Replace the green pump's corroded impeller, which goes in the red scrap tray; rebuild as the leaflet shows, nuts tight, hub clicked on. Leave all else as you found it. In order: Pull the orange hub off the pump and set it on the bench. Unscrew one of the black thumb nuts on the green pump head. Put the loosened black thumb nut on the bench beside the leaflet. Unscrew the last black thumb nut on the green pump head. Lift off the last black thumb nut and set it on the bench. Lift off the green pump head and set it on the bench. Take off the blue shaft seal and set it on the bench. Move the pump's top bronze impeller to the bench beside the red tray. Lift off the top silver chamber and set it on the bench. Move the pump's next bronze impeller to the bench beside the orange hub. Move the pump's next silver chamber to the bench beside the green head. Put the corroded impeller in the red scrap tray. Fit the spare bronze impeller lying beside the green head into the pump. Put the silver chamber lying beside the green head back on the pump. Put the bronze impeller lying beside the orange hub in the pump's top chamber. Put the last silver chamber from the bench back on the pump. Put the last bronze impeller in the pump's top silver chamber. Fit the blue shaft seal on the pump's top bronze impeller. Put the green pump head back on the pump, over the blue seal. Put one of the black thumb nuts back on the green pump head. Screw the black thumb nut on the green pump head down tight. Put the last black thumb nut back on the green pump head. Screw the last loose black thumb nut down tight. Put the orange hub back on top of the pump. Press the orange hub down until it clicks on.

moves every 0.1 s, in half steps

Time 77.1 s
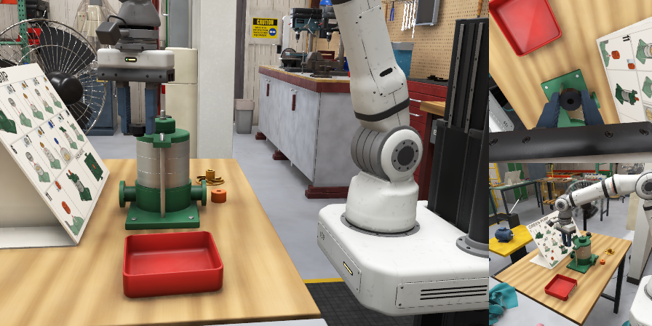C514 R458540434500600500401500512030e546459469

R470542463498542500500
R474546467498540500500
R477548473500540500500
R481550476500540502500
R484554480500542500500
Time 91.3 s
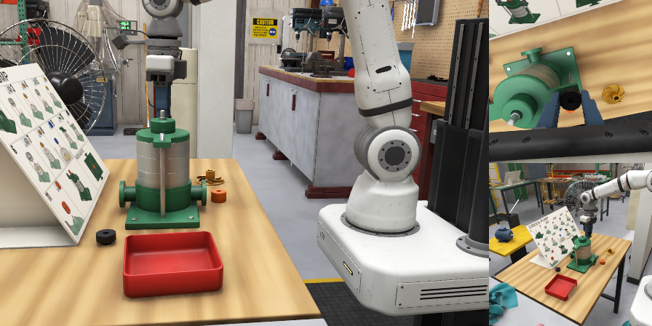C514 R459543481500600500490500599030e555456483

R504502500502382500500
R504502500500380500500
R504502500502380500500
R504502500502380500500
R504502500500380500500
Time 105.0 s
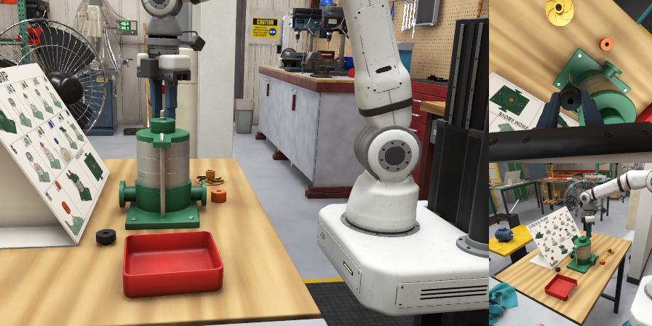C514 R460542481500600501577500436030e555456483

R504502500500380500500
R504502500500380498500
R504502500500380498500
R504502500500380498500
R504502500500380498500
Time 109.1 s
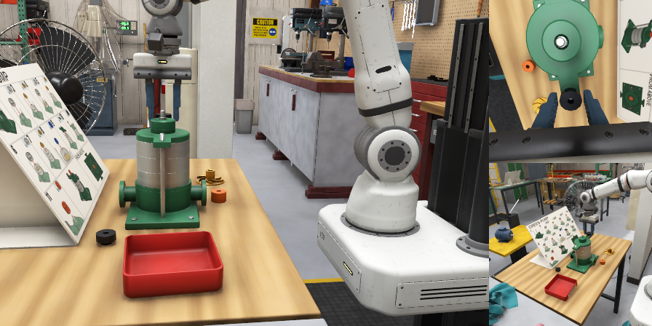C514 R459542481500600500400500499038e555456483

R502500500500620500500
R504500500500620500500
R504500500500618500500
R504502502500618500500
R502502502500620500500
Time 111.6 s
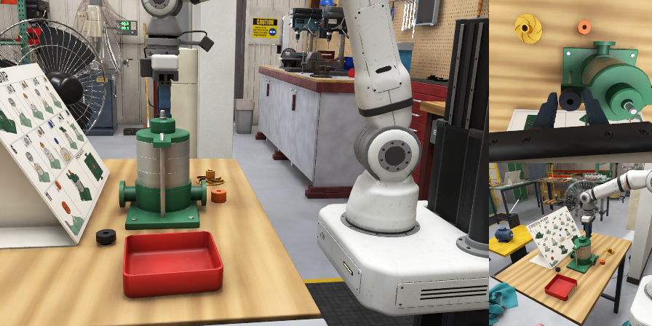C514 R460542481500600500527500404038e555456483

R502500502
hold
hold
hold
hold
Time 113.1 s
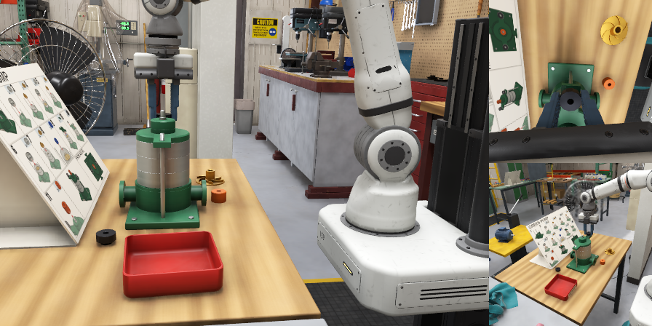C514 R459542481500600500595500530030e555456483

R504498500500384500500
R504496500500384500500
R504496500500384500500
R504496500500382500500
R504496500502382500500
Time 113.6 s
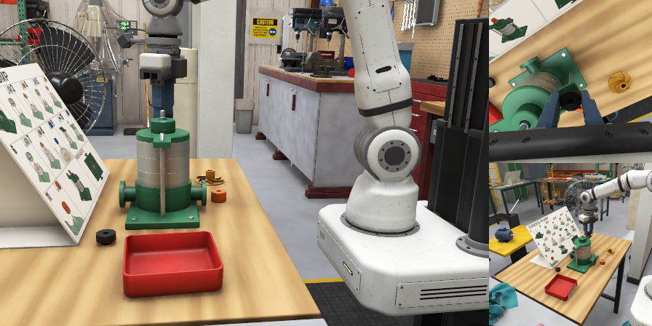C514 R459542481500600499516501599030e555456483

R504496500502382500500
R504496500502384500500
R504496500502384500500
R504496502502384500500
R504494502502382500500
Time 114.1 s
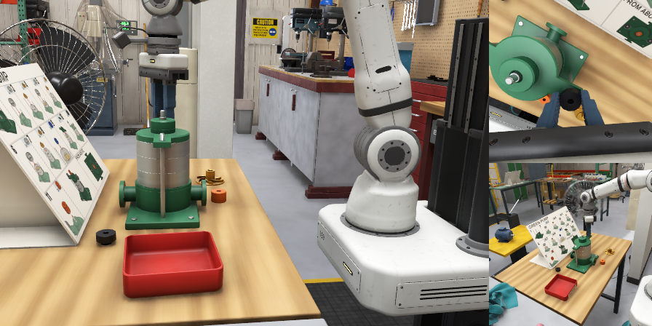C514 R459542481500600499426500567030e555456483

R504494502502382500500
R504494502502382500500
R504496500500408500500
R502502500500450500500
hold
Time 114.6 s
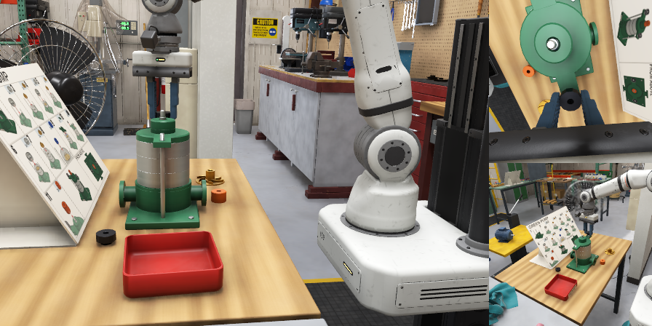C514 R459541481500600500400500501030e555456483

hold
hold
R504486502500508500500
R502470502500516500500
R498460502500526500500
R493462505500534500500
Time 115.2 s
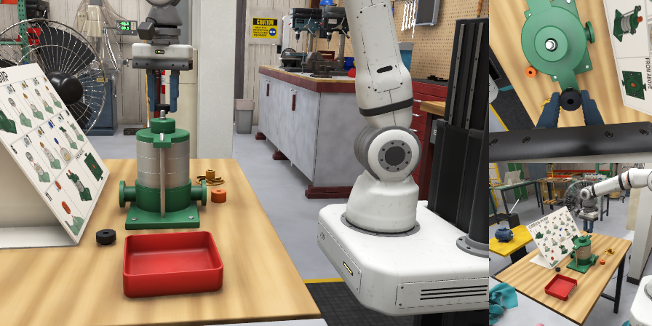C514 R459537481500600500400500507030e556456483

R483478512500538500500
R472496521500540500500
R457518529500538500500
R446534535500538500500
R444548537500538500500
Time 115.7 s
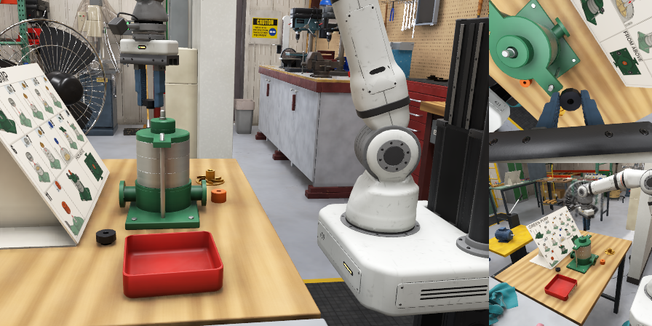C514 R450537486501600500409501542030e547458484

R446556537500538502500
R453564532500538502500
R459568527500538502500
R468574522500538502500
R476578517500538502500
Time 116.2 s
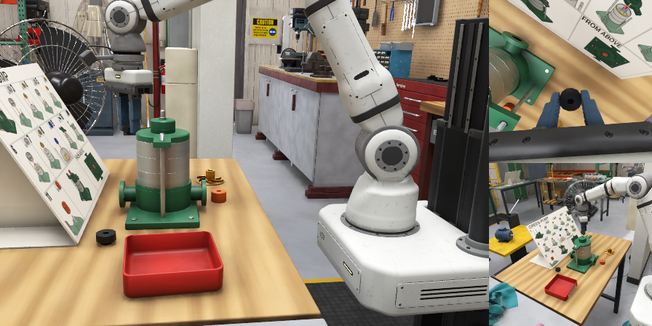C514 R438553494500600500428500569030e533464487

R485580512500538500500
R491580507500538500500
R496582504500538500500
R502578502500536502500
R502570502500532502500
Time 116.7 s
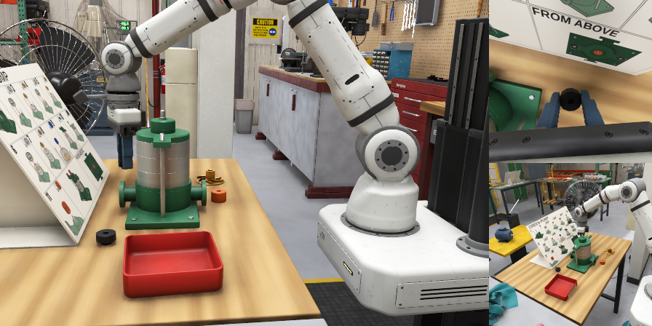C514 R435573495500600500455500589030e523470489

R504556500500526500500
R502540500500516500500
R502526500500508500500
hold
R504504502
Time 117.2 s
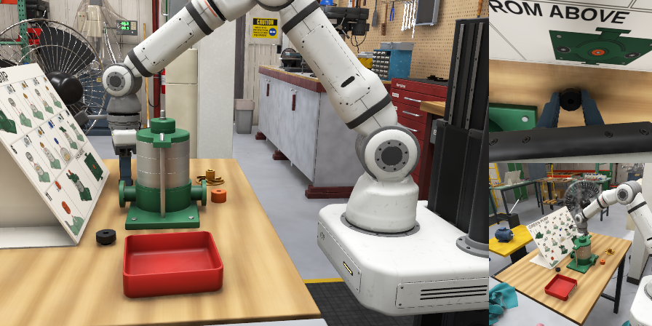C514 R435582495500600500467500594030e519473489

hold
hold
R504502500500500500514
hold
hold
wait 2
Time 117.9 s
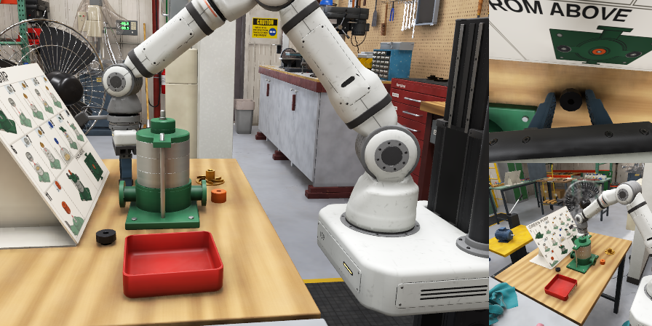C514 R435583495500600500467500594044e520473489

hold
R502488502
R502466502
R502438500
R504412496
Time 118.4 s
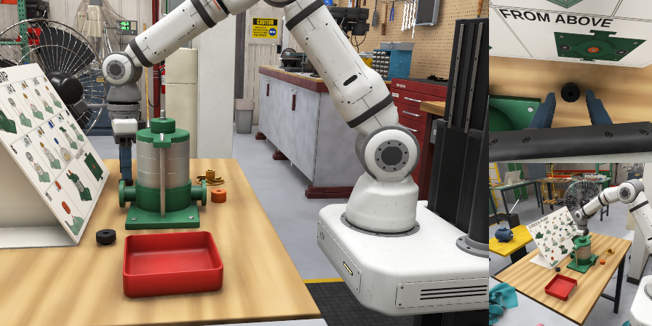C514 R435574495500600500467500594044e522471489

R509396491500502500516
R516390484500504500500
R525392475500504500500
R532396464500506500500
R541402453500508500500
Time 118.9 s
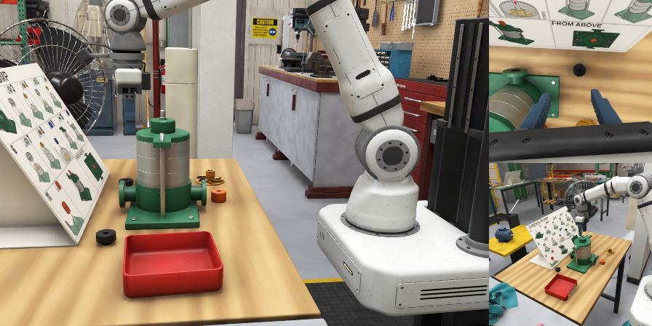C514 R439550490500600500470500595060e535463486

R550412442500510500500
R559422433498510500500
R564432424498510500500
R567442420500512500500
R567454420500512498500
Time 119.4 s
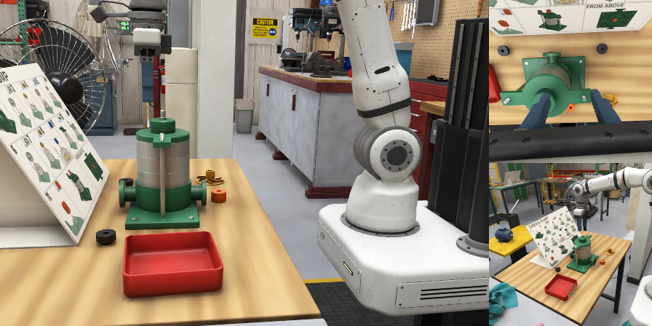C514 R455530471499600500480499598060e552457481

R558474431500510498500
R545502451498506500500
R527538469498504500500
R515568486
R505578495
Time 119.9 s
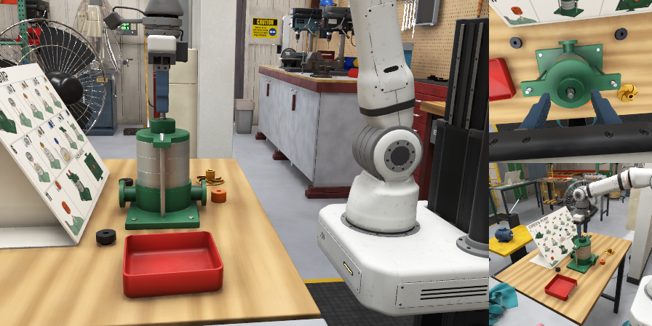C514 R463534462500600500484500599060e559455479

R502564500
R504538502
hold
R502504502
hold
R502502500500500500460
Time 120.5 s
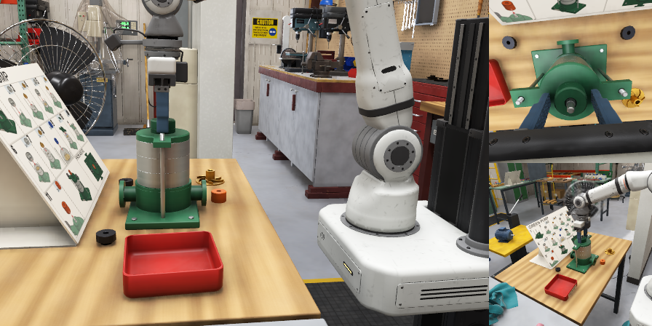C514 R463543462500600499484500599060e556456479

R504502500500500500460
R504500500500500500460
R502500502500500500460
R502500500500500500490
R502500500500500500490
R502500500500500500490
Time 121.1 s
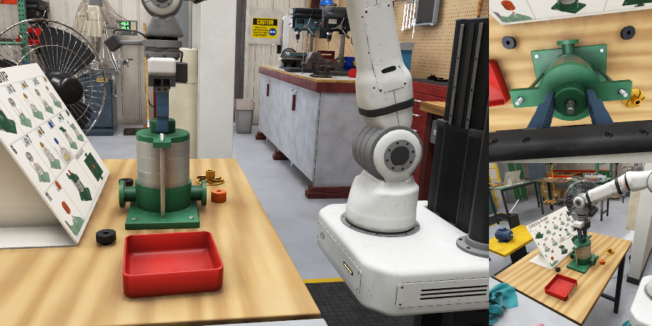C514 R463543462500600500484500599046e556456479

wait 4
R502486500
R502470500
R504446500
R504426502
R504408502
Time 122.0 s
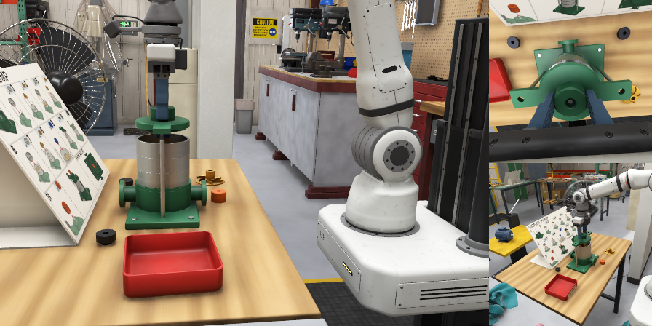C514 R463535462500600500484500599046e558455479

R503408506
R499430522
R493450543
R488466572
R485478594
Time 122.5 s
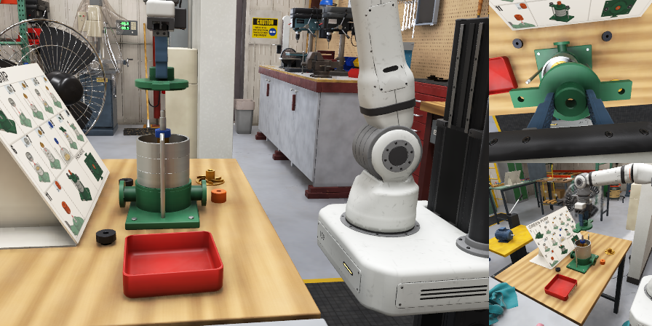C514 R461519469500600499484501599046e560455481

R482494609
R481504611
R480516609
R482528607
R483546599
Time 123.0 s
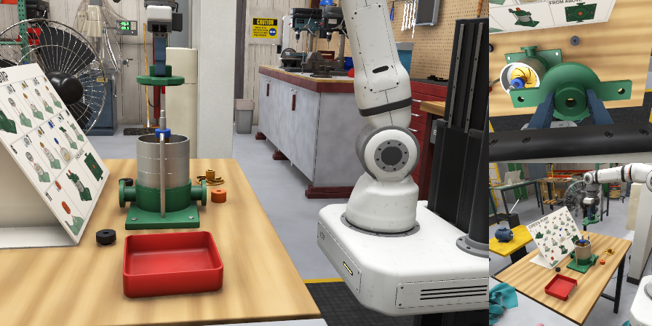C514 R455521496500600499484501599046e554456486

R486560588
R488576574
R491586559
R493596545
R496600533
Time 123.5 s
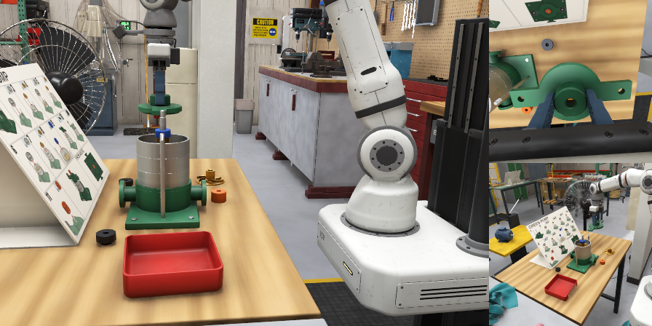C514 R452537513500600499484501599046e546459492

R500604520
R501604512
R503604506
R502600502
R504590500
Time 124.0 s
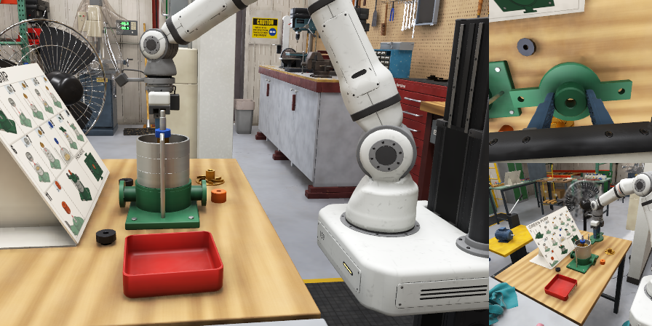C514 R451566517500600500484500599046e536463495

R504574498
R504550500
R504530500
hold
R504502500
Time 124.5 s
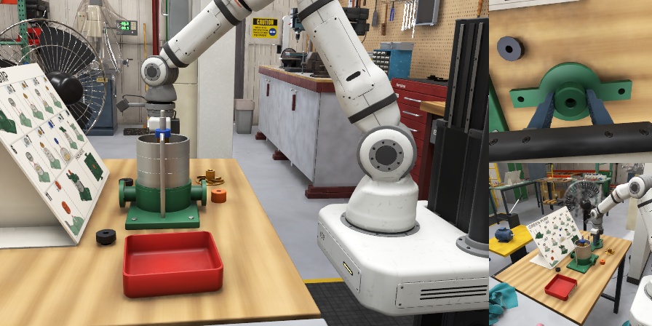C514 R451578517500600500484500599046e531466497

hold
hold
R502504502500500500514
hold
hold
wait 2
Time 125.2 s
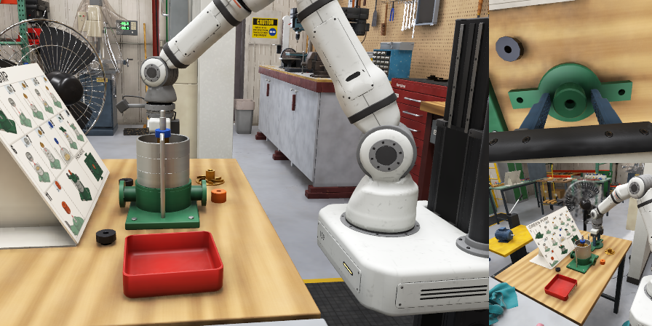C514 R451579517500600500484500599060e531466497

hold
R504488500
R504466500
R504438498
R504414498
R505398489502500496484
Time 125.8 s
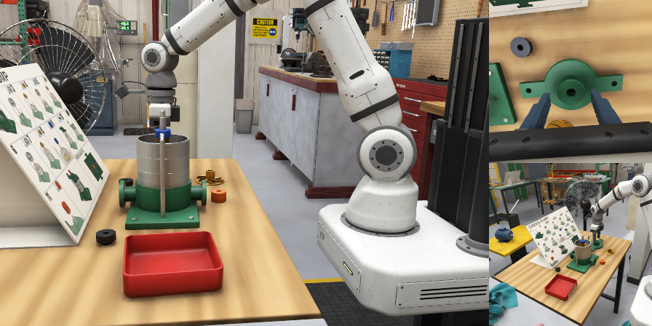C514 R451568516500600500484500599060e536464495

R507392477501500492500
R510398461501500488500
R516406444502500486500
R520416427504500481500
R524428413503500475500
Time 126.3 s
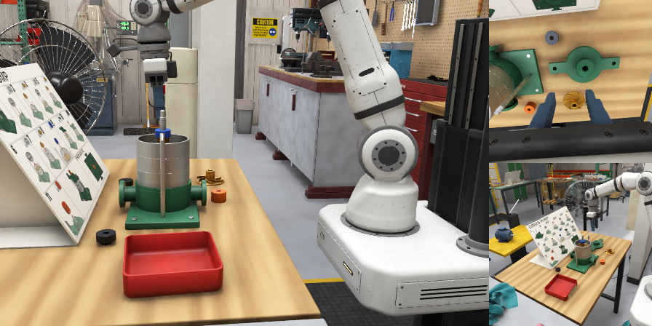C514 R454543505510599502484500599044e543460489

R525440402503500471500
R526452394503500471500
R527458388504500469500
R527462388504500469500
R526466392504500469500
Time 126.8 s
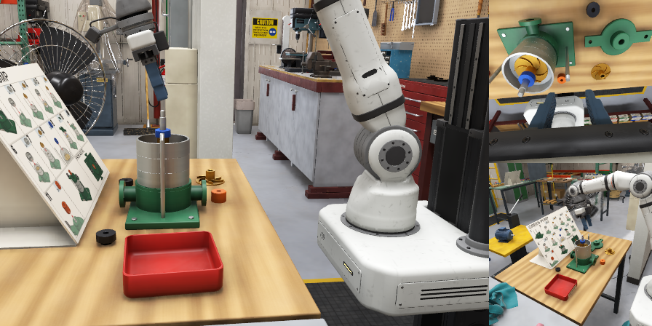C514 R460530479534594506484499599044e538462481

R525472402503500473500
R521492423502502480500
R514522450500502486500
R509554475
R505582491500500496500
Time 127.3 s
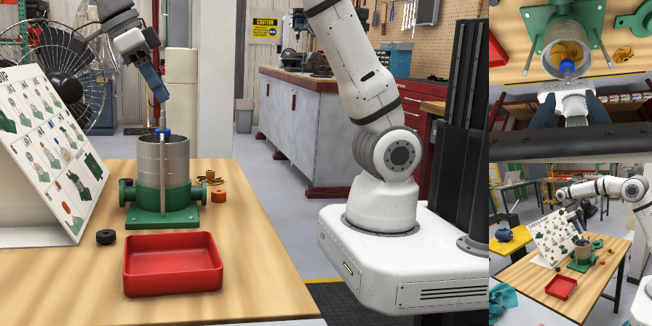C514 R464531462549587508484500599044e532465475

R504582500
R502566502
R502540500
hold
hold
